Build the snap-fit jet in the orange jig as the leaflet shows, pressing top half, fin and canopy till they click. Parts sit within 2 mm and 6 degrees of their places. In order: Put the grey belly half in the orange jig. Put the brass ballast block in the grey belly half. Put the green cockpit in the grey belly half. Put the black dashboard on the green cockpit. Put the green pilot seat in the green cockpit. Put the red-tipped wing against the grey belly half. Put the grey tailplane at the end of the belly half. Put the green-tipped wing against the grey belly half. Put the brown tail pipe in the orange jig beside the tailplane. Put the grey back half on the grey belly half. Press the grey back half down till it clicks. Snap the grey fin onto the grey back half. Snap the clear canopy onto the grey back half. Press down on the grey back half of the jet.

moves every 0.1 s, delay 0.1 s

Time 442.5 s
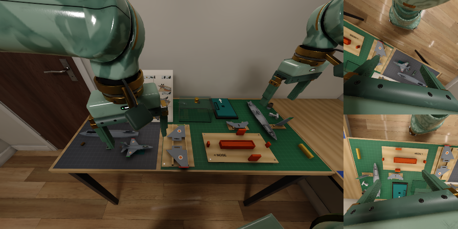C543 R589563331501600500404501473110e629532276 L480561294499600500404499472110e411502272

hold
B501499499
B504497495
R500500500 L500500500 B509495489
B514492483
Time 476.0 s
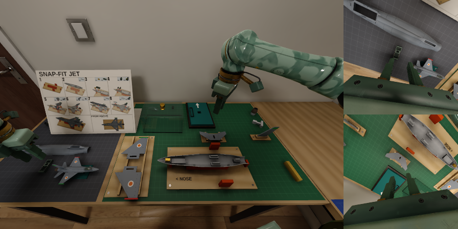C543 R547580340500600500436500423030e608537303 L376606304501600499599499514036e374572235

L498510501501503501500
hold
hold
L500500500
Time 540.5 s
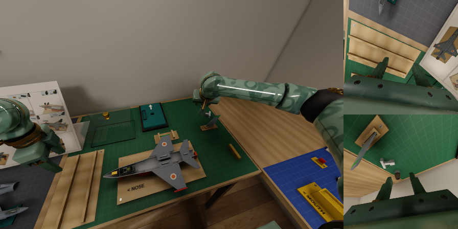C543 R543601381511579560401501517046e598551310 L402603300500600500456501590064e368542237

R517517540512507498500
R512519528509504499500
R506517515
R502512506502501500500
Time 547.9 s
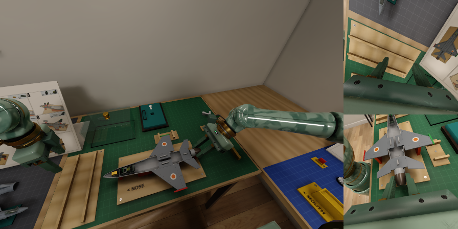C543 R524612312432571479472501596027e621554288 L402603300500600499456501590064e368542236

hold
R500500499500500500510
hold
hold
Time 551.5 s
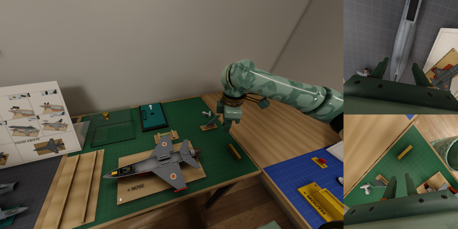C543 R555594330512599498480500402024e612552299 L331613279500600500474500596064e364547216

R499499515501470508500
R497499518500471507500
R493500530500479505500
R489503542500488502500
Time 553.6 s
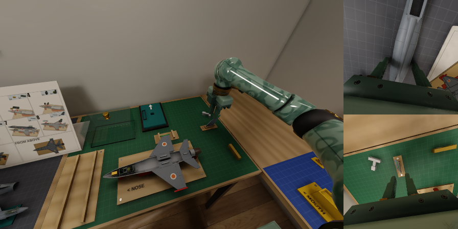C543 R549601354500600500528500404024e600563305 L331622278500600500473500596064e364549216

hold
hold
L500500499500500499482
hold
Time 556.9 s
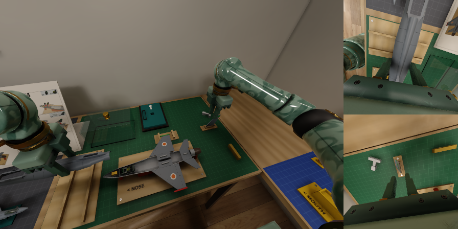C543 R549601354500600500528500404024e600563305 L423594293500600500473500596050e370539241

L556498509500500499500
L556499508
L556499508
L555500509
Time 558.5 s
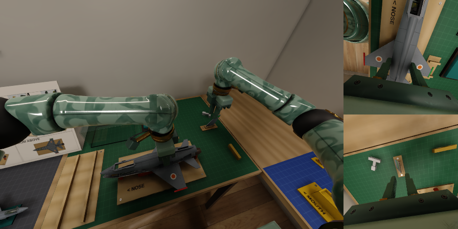C543 R549601354500600500528500404024e600563305 L493603305500600500473500596050e423539286

L500500500
hold
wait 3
L499500499500499500500
L499502499500499501500
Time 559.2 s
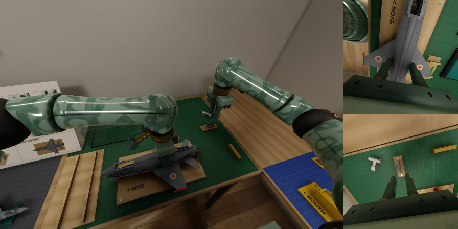C543 R549601354500600500528500404024e600563305 L492603305500600500473500596050e423539286

L499504499
L500505500
L500505500
L500505499
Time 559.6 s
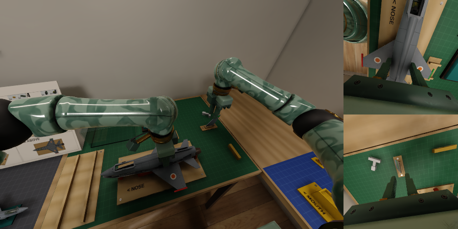C543 R549601354500600500528500404024e600563305 L492605305499600500472500596050e423540286

L500505499
L500505499
L499505500
L499505500
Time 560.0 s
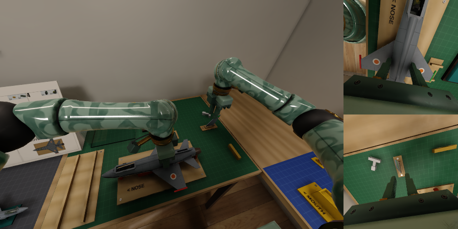C543 R549601354500600500528500404024e600563305 L492608305499600500472500596050e423542286

L500504500
L500503500
L500502499
L500502499
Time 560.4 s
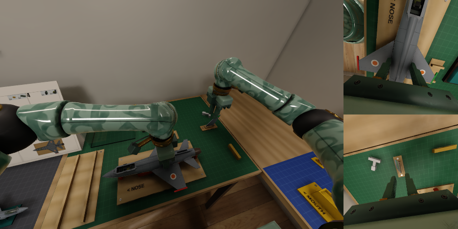C543 R549601354500600500528500404024e600564305 L492609305499600500472500596050e423543286

hold
hold
L500499500
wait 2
L500500499
L500500499500500500513
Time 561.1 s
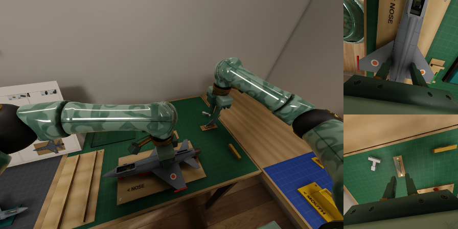C543 R549601354500600500528500404024e600563305 L492609305499600500472500596050e423543286

hold
hold
hold
L500500499500500500493
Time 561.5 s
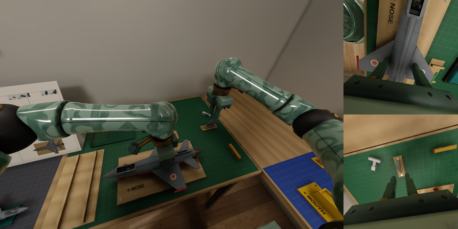C543 R549601354500600500528500404024e600563305 L492609305499600500472500596063e423543286

L500499499
L500498500
L500497499
L501498497
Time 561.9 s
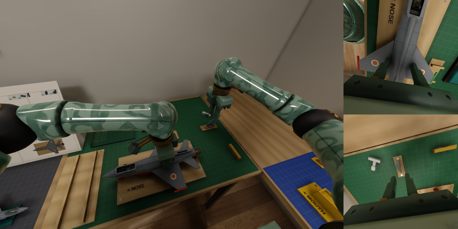C543 R549601354500600500528500404024e600563305 L492609305499600500472500596056e423543286

L501499496
L501500497
hold
hold
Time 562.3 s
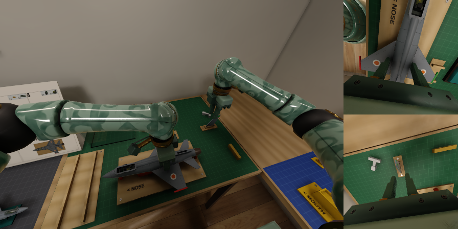C543 R549601354500600500528500404024e600563305 L493609304499600500472500596056e424543286

L500499500
L499499503
L498499504
L498500504
L499500503
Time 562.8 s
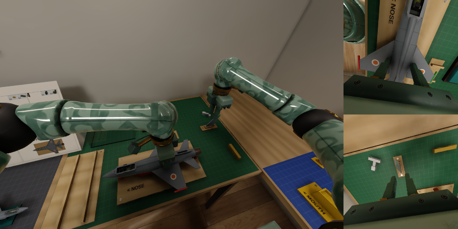C543 R549601354500600500528500404024e600563305 L492608305499600500472500596056e423543286

L499500503
hold
hold
L500500500
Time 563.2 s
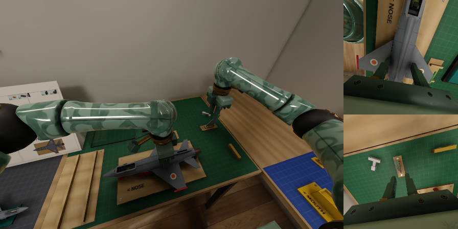C543 R549601354500600500528500404024e600564305 L492609306500600500472500596056e423543286

L501500497
L501497496
L501493497
L499489499
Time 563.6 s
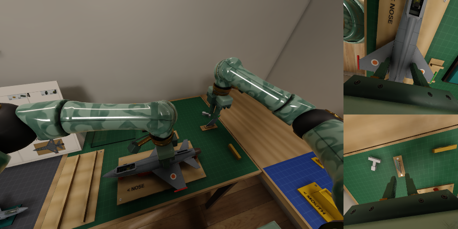C543 R549601354500600500528500404024e600563305 L492608305499600500472500596056e423542286

L497487499
L495489498
L494493497
L495496498
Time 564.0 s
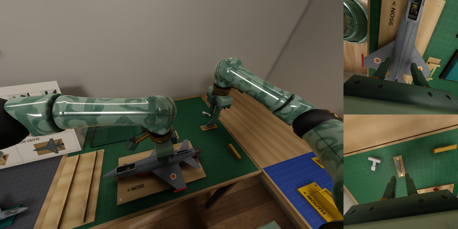C543 R549601354500600500528500404024e600563305 L491604305499600500472500596056e422539286

hold
hold
L500500499500500500460
L500500499500500500460
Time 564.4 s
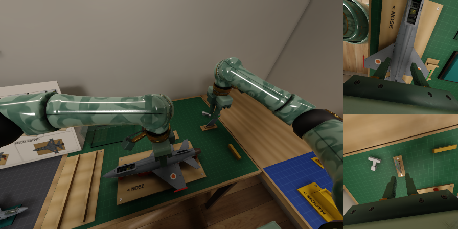C543 R549601354500600500528500404024e600563305 L490603304499600500472500596056e421538286

L500500499500500500460
hold
hold
L500501500
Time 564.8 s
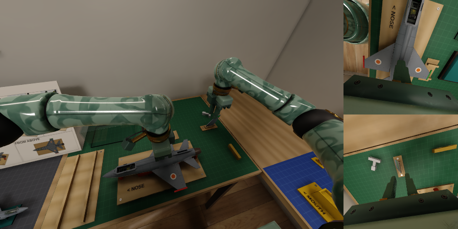C543 R549601354500600500528500404024e600563305 L490603304499600500472500596000e421538286

L500503500
L500504499
L500505499
L500505499
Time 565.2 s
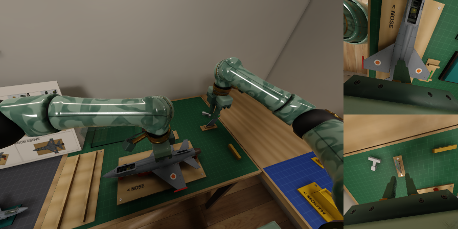C543 R549601354500600500528500404024e600563305 L490604304499600500472500596000e421539286

L500505500
L500507500
L500509500
R500500500 L500510500
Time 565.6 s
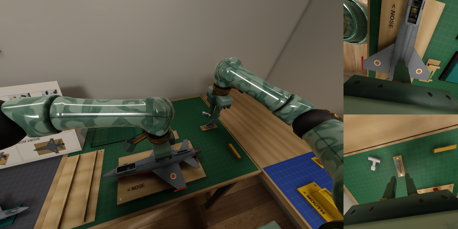C543 R549601354500600500528500404024e600564306 L490605304499600500472500596000e421540286

L500510500
L500511500
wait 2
R501503503 L500507500
R502507504 L500501500
R503514504499500499500 L499491500
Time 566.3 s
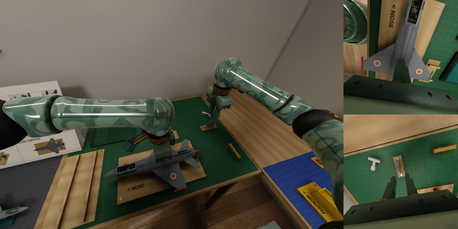C543 R550601354500600500528500404024e600564306 L490605304499600500472499596000e422540286

R502520503 L498481501500502499539
R501524501 L491477504501509499500
R501525500 L482483509501517500500
R500523499 L473493514500523500500
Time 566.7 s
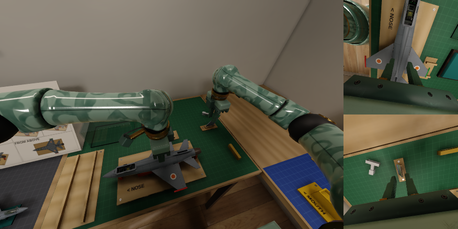C543 R550610355500600499528499404024e598569304 L487598305500600501480499598039e417536285

R499519499 L468501517500526500500
R500512499 L466507517500527500500
R500506500500500500476 L468509516500527500500
L473509514501523500500e484521491
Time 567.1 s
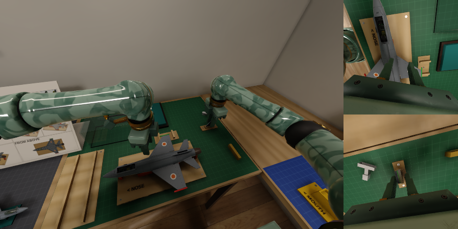C543 R550617355500600499528499404024e598572303 L476598311500600500513500599039e410541282

L478508512501518500500e488518493
L483507508501511501500
R500500500 L488505505500506501500
L494501503
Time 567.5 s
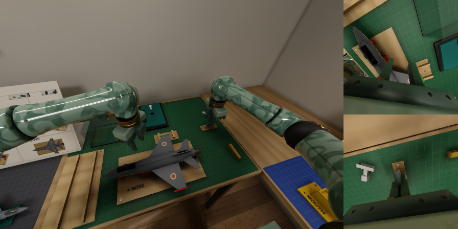C543 R550617355501600499528498404002e598573303 L466602316500600500539500592039e405548279

hold
L500500500
hold
R500499500
R500495500
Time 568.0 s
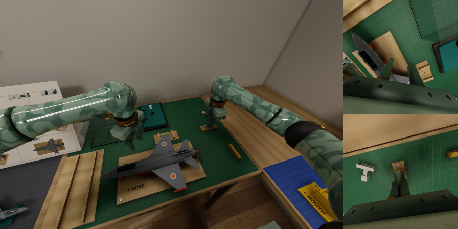C543 R550617355501600499528498404002e598573303 L465603317500600500541500591039e404548278

R500488500
R500476500
R498466497
R491460488
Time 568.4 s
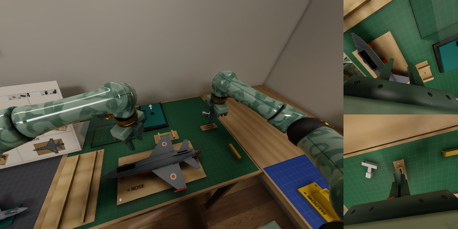C543 R550611355501600499528499404002e599570303 L465603317500600500541500591039e404548278

R482460478
R474466467
R468476460
R465484456e493490507
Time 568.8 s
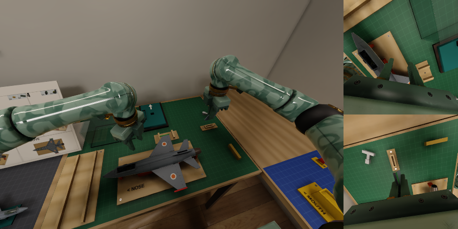C543 R542596345501600500528500404002e600560306 L465603317500600500541500591039e404548278

R464489455
R463492454
R463495454
R463499454
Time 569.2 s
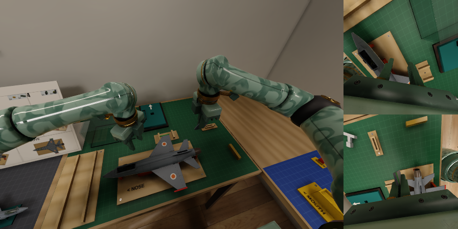C543 R527592327501600500528500404002e596556310 L465603317500600500541500591039e404548278

R464502456e471499513
R469509462500500500500e471506510
R477514471
R487516483
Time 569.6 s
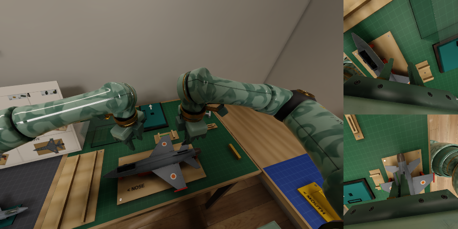C543 R514594311501600500528500404002e585555315 L465603317500600500541500591039e404548278

R495513494
R499508499
hold
hold
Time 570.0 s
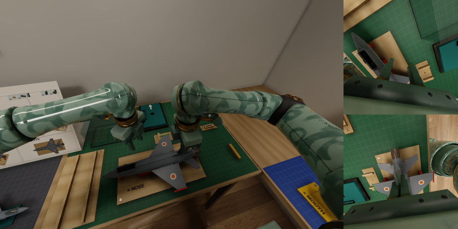C543 R511599309501600500528499404002e581559315 L465603317500600500541500591039e404548278

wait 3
R500500500
R500502501
R500503501499500501500
R500504501
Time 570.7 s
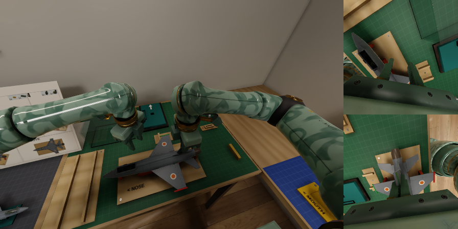C543 R511599309501600500528499404002e581559315 L465603317500600500541500591039e404548278

R500504500
R500504500
R500504500
R500504500
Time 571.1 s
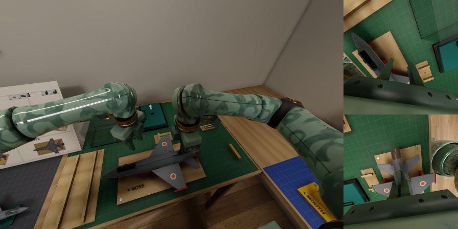C543 R511601309500600499528499404002e582561315 L465603317500600500541500591039e404548278

R500503499
R500503499
R500504499
R500505499
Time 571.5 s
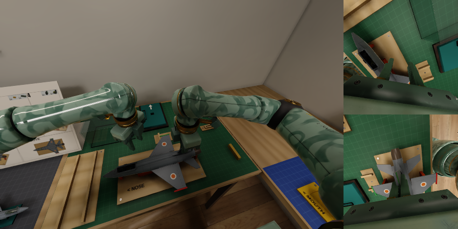C543 R511602309500600499528499404002e582562315 L465603317500600500541500591039e404549279

R500505499
R500505499
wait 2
R500500500500500500500
hold
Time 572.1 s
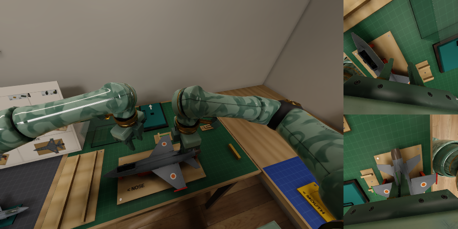C543 R511602310500600499528499404002e582562315 L465603317500600500541500591039e404549279

hold
hold
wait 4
R500499499500500500512
hold
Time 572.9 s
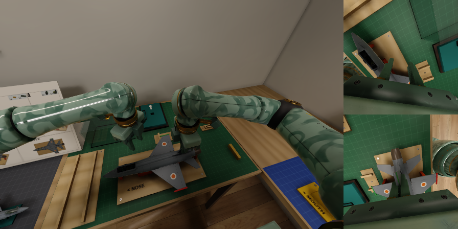C543 R511602309500600499528499404002e582562315 L465603317500600500541500591039e404548278

hold
R500500500
L500498499500500500511
R500498499 L500494500
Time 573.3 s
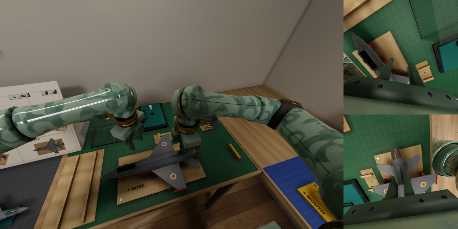C543 R511602309500600499528499404014e582562315 L465603317500600500541500591039e404548278

R500493499 L500486500
R500482499 L500474499
R500471499 L500465499
R500462499 L500461499
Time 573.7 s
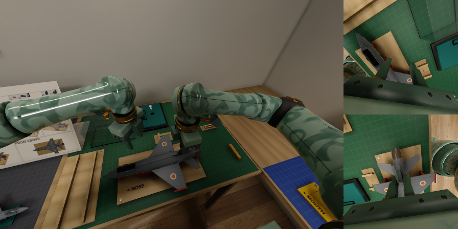C543 R511599309500600499528499404014e582559315 L465597317500600500541500591050e404544279

R502459501500501500540 L500463499
R506465509500504500540e504473501 L501472499
R511474519500507500528e510482498 L501482500
R518485532499513500500e517491495 L501492500
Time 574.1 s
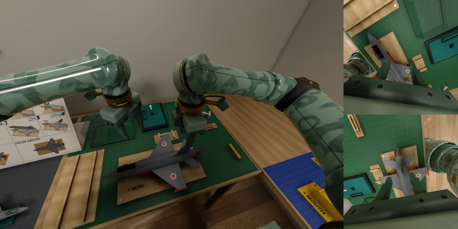C543 R512584311500600500525500403055e582546317 L465583317500600500540500591050e404534279

R524493541500518500500e522496492
R527499545500521500500e522500491
R527502546501521500500e518503492
R527505547501521500500e513505494
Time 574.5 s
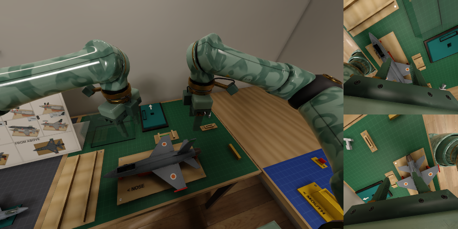C543 R521580326499600499502499400060e590543314 L465581317500600500540500591050e404532278

R527507547501521499500e508505496
R526508545501521499500
R525508543501520500500
R520508535501515500500
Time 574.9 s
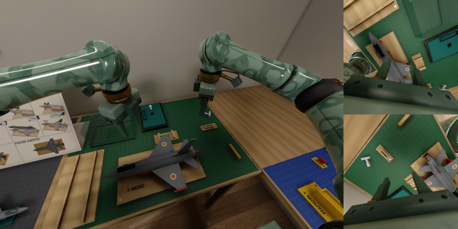C543 R532582345500600499472499404060e594545312 L465581317500600500540500591050e404532278

R516507527501510500500
R511505520501506500500
R509503515501504500500
R505502508
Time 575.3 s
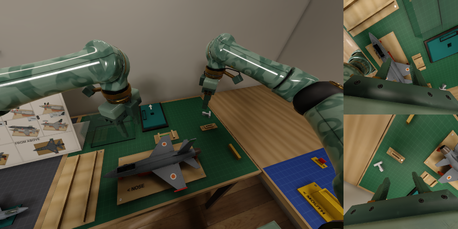C543 R540585358499600499457499410060e594547312 L465581317500600500540500591050e404532278

hold
hold
hold
hold
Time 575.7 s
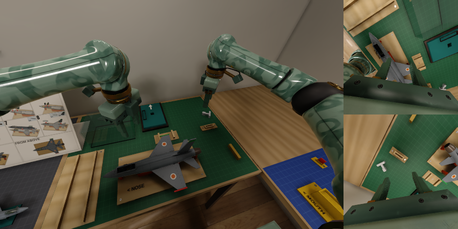C543 R541586360499600500456500410060e594547312 L465581317500600500540500591050e404532278

R500499500
B502502504
B505505511
B508509519
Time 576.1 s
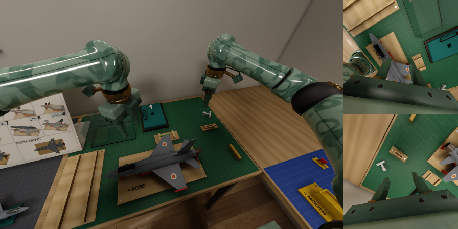C543 R541585360499600500456500410060e594547312 L465581317500600500540500591050e405532279

B510513526
B513516532
L499499499 B516519538
B518522543
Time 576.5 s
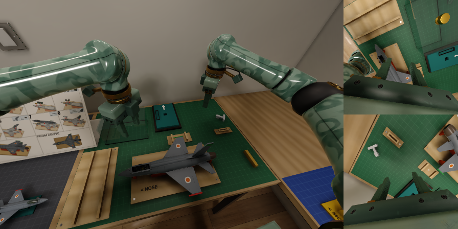C543 R541585360499600500456500410060e596547311 L465581317500600500540500591050e406532279

B519524547
B520525549
B521526551
B521527553
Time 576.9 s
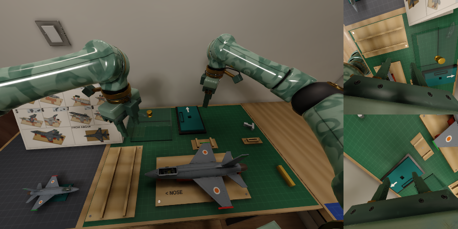C543 R541585360499600500456500410060e597547310 L465581317500600500540500591050e407532280

B521527552
B520526551
B519524547
B518522544
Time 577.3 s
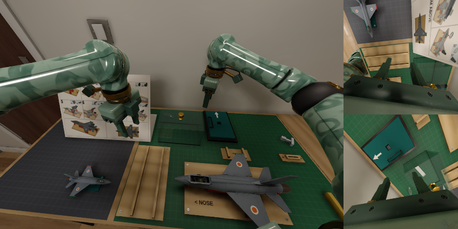C543 R541585360500600500456500410060e597547310 L465581317500600500540500591050e407532279

R501499499500500500500 B517520539
B514517534
B511514528
B509510521
